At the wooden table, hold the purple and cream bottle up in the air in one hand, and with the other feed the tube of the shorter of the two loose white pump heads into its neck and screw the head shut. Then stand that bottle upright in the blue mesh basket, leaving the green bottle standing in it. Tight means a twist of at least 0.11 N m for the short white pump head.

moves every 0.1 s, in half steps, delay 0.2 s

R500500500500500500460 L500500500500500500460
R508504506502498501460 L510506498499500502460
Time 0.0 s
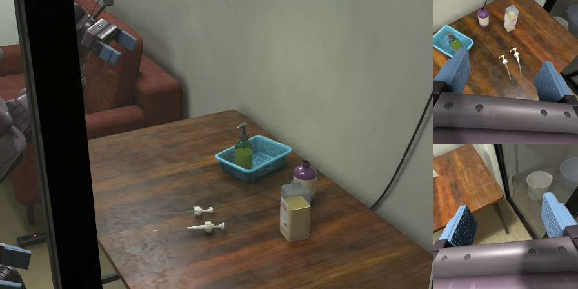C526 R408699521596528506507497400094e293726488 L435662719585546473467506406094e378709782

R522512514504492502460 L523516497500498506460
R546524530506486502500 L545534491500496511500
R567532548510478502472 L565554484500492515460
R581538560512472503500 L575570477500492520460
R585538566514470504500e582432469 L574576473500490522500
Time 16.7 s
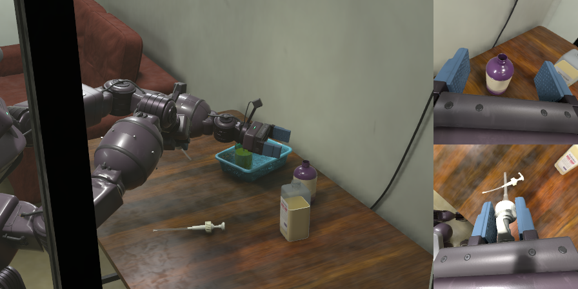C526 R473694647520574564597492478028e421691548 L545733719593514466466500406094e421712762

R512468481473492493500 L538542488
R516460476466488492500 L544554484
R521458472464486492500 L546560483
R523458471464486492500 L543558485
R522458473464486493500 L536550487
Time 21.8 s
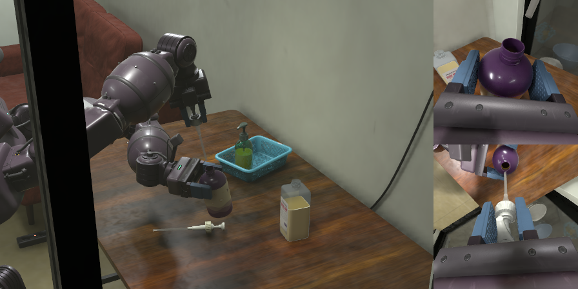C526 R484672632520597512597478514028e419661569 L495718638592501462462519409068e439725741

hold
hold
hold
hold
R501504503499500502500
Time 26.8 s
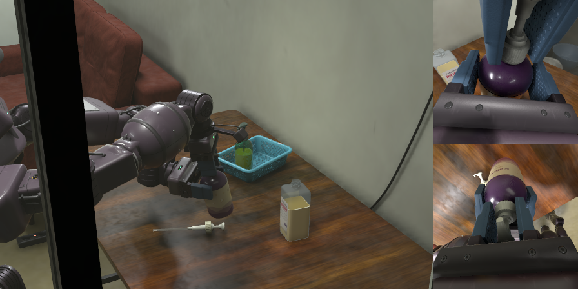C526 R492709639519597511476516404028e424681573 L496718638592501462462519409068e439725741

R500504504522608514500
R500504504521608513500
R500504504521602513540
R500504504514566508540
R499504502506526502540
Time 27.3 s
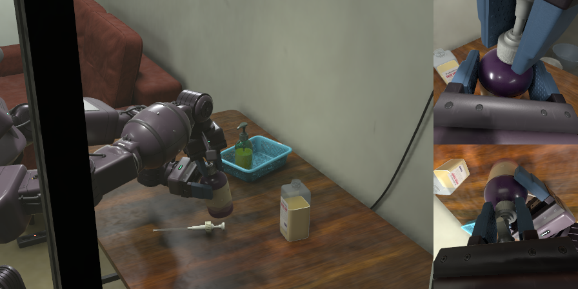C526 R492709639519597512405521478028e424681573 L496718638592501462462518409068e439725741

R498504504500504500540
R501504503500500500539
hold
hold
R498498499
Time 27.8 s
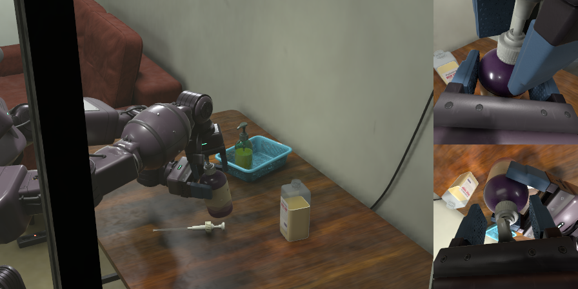C526 R492710640519597512403521489068e424682573 L496718638592500461462519409068e439725741

hold
R496496498
R496494498498494499500
R496492500491458496500
R497494501483418493500
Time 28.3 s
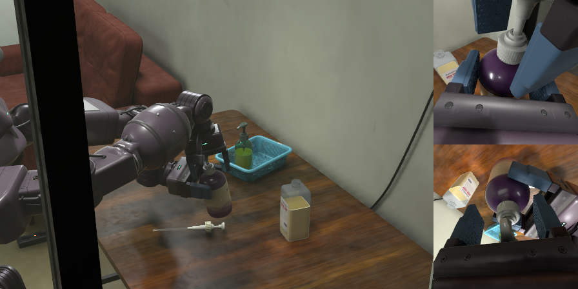C526 R492709639520597512403521488072e424681573 L495718638592500461462519409068e439725741

R497498501480396490500
R500502500479394487500
R501500498479394487500
R500500500479394487500
R497500501479394487500
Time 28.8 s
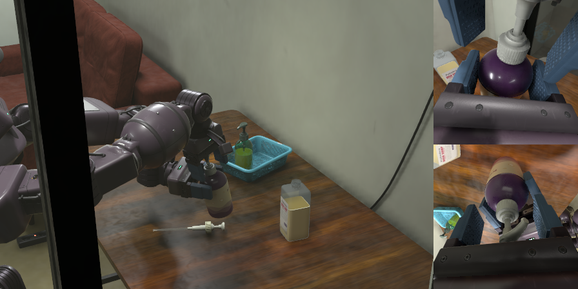C526 R492709639519597512440521423072e424681573 L496718638592501461462519409068e439725741

R498500499479394487500
R500500500479394487500
R500500500479394487500
R500500500479394487500
R500498500479394487500
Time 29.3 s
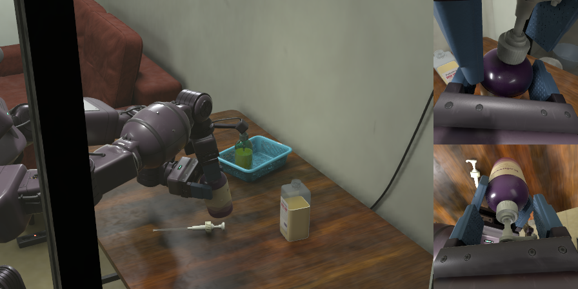C526 R492709639519597512541503409072e424681573 L496718638592501461462519409068e439725741

R500498500479394487500
R500500500479394487500
R500500500479394487500
R501500498479400487500
R498500499486436492500
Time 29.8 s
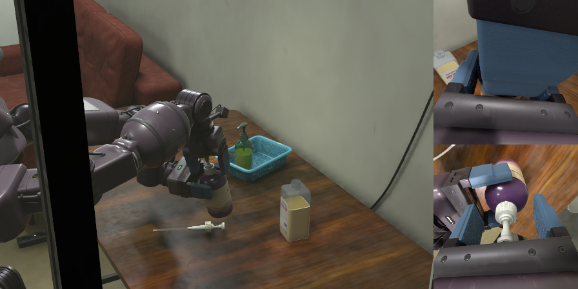C526 R492709639519597512597483482072e424680572 L496718638592501461462519409068e439725741

R498500499494476498500
hold
R500500500500500500460
R500500500500500500460
R500500500500500500460
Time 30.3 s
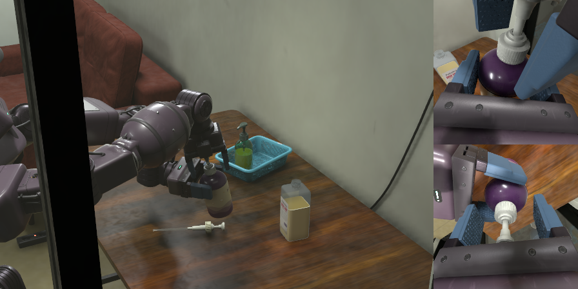C526 R492709639519597512597480511072e424680572 L496718638592501461462519409068e439725741

R500500500500500500460
R500500500500500500464
hold
hold
hold
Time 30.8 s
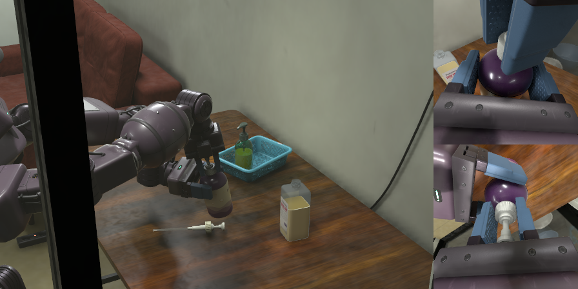C526 R492709639519597512597480511029e424680572 L496718638592501462462519409068e439725741

hold
hold
R500500500508544506500
R500500500518586510500
R499500502521606513500
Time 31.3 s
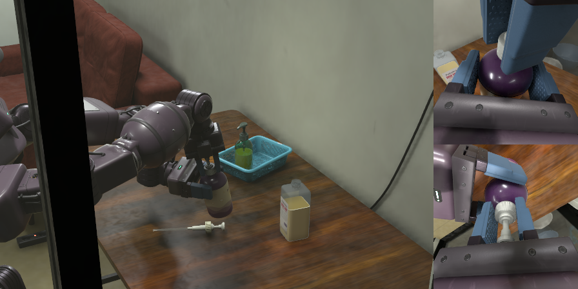C526 R492709639519597512598480509028e424680572 L496718638592501461462519409068e439725741

R499500502521608513500
R499500502521608513500
R499500502521606513500
R499500502521606513500
R499500502521608513500
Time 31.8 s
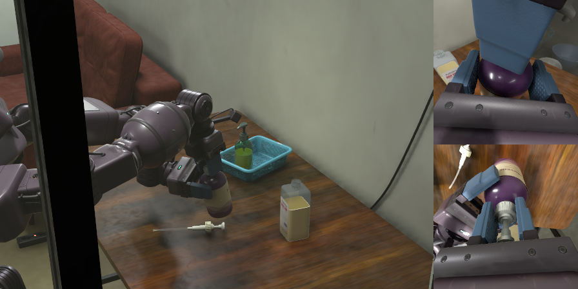C526 R492709639519597512556499417028e424680573 L495718638592500461462519409068e439725741

R499498502521608513500
R499498502521608513500
R498498504521608513500
R498500504521606513500
R498498504521606513500
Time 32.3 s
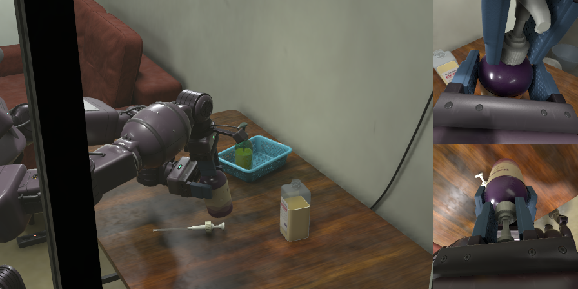C526 R492709639519597512463518409028e424681573 L496718638592500461462518409068e439725741

R499498502522608514500
R498498504522608514500
R498498504521600513540
R498498504512564507540
R498498504505524504540
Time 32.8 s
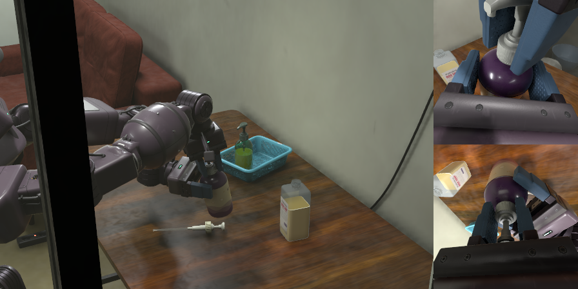C526 R492709639519597512406522474028e424681572 L496718638592501462462518409068e439725741

R499498502501504503539
hold
hold
R500500500498492499500
R500500500492456494500
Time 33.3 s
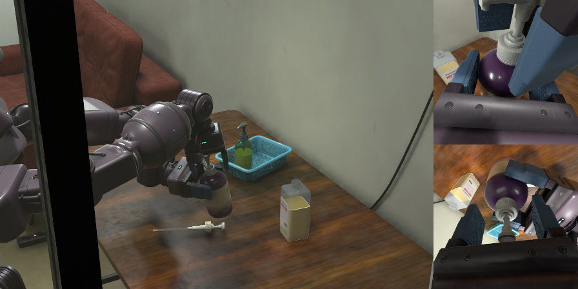C526 R492709639519597512402520493068e424681573 L496718638592501461462519409068e439725741

R500500500485418489500
R498500499479398487500
R498500499479394487500
R500498500479394487500
R500500500479394487500
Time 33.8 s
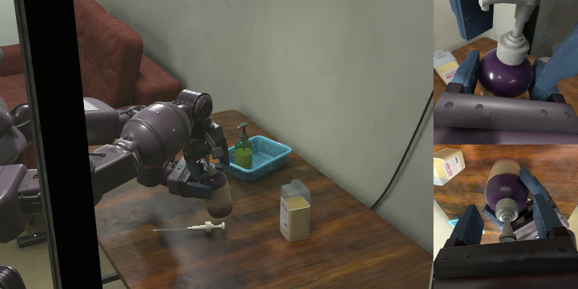C526 R492709639519597512424522439072e424681573 L496718638592501461462519409068e439725741

R500500500479394487500
R500500500479394487500
R500500500479394487500
R498500499479394487500
R498500499479394487500
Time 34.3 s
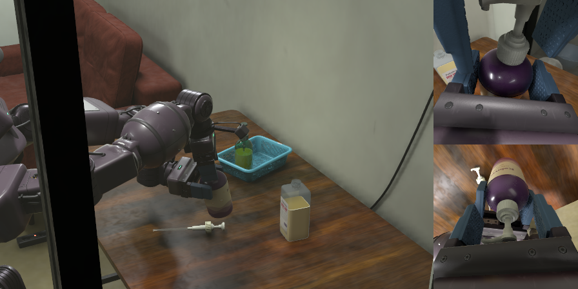C526 R492709639519597512510510401072e424680573 L496718638592501461462519409068e439725741

R500500500479394487500
R500500500479394487500
R500500500479394487500
R500498500479394487500
R500500500481402488500
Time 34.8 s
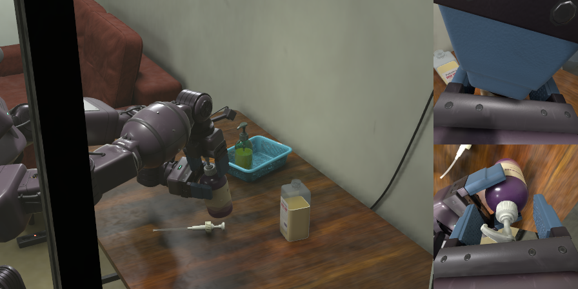C526 R492709639519597512591487460072e424680572 L496718638592501461462519409068e439725741

R500500500488436493500
hold
R500500500498496499500
R498498499500500500460
R498498499500500500460
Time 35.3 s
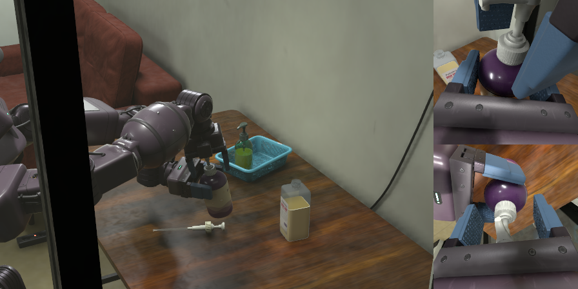C526 R492709639519597512598480507072e424680572 L496718638592501461462519409068e439725741

R500500500500502500460
hold
R500500500500500500460
R500500500500500500464
R500500500
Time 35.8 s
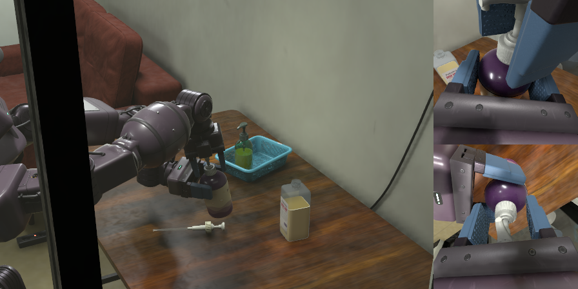C526 R492709639519597512598480507040e424680572 L496718638592501461462519409068e439725741

hold
R500500500502508501500
R500500500508544506500
R500500500518586510500
R499500502521608513500
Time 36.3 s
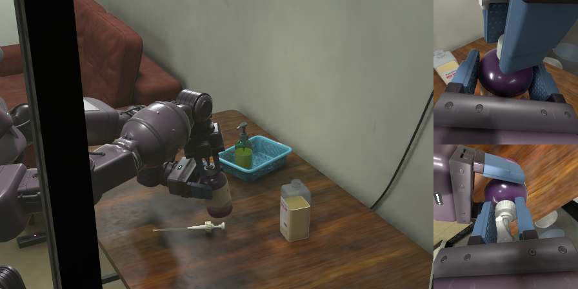C526 R492709639519597512598481502028e424680573 L496718638592501461462519409068e439725741

R499500502521612513500
R499500502521612513500
R499500502522612514500
R499500502522612514500
R499500502522612514500
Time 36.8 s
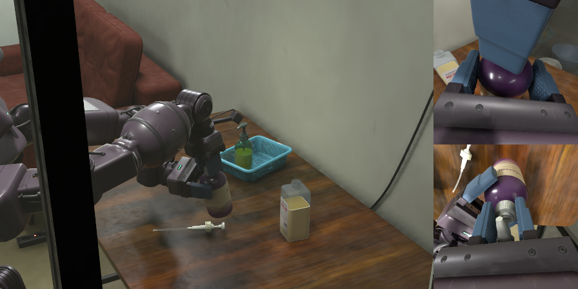C526 R492709639519597512557499418028e424680573 L495718638592500461462519409068e439725741

R499498502522614514500
R499498502522614514500
R498498504522612514500
R498500504522612514500
R498500504522612514500
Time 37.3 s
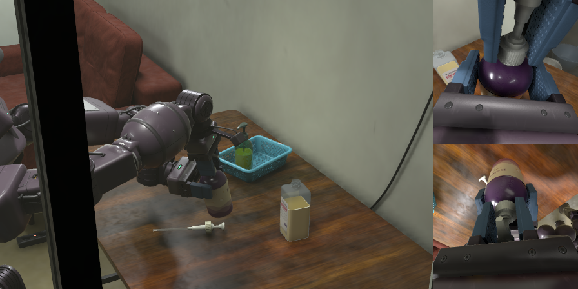C526 R492709639519597512451520415028e424680572 L496718638592500462462518409068e439725741

R498498504522610514500
R498498504519594512500
R498498504513572510500
R498498504508542506500
hold
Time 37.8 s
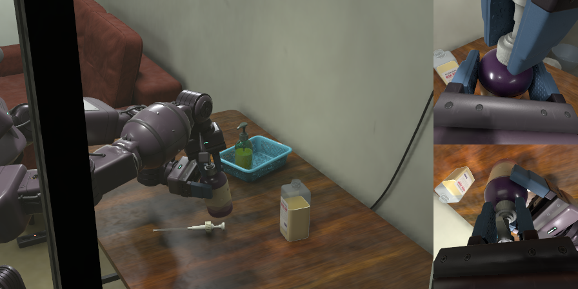C526 R492709639519597512403521487028e424681572 L496718638592501461462518409068e438725742

hold
hold
hold
hold
hold
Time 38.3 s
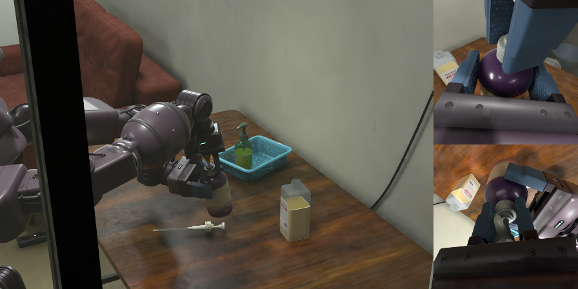C526 R492709639519597511402520494028e424681572 L496718638592501461461518410068e438725742

hold
hold
hold
hold
hold
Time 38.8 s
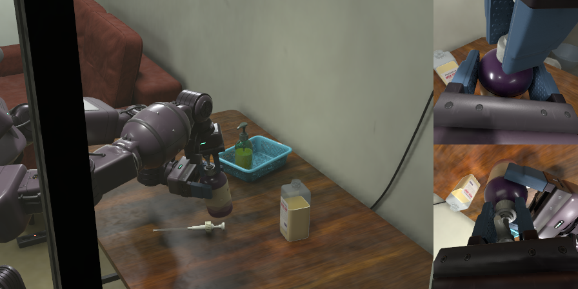C526 R492709639519597511402520494028e424681572 L496718638592501461461518410068e438725742

hold
hold
hold
hold
hold
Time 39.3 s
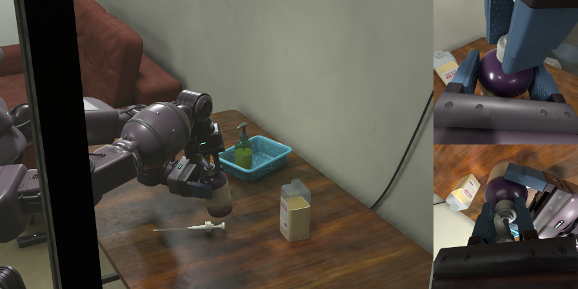C526 R492709639519597511402520494028e424681572 L496718638592501461461518410068e438725742

hold
hold
hold
hold
hold
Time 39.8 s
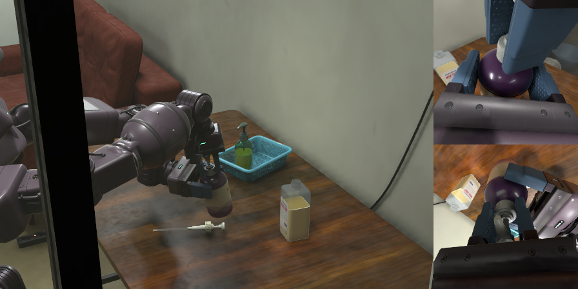C526 R492709639519597511402520494028e424681572 L496718638592501461461518410068e438725742

hold
hold
hold
hold
hold
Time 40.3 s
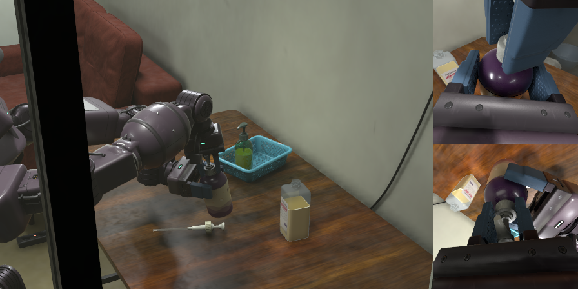C526 R492709639519597511402520494028e424681572 L496718638592501461461518410068e438725742

hold
hold
hold
hold
hold
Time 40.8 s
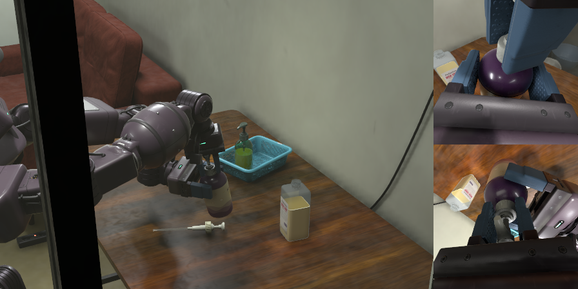C526 R492709639519597511402520494028e424681573 L496718638592501461461518410068e438725742

hold
R500498504502500501528
hold
hold
R500498500
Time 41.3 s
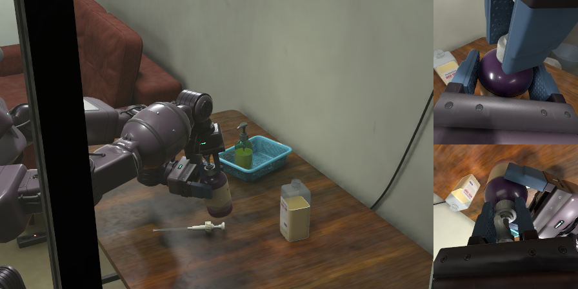C526 R492709639519598512402520494030e424681573 L496718638592501461461518410068e438725742

hold
hold
R498492499
R494478498
R490454494
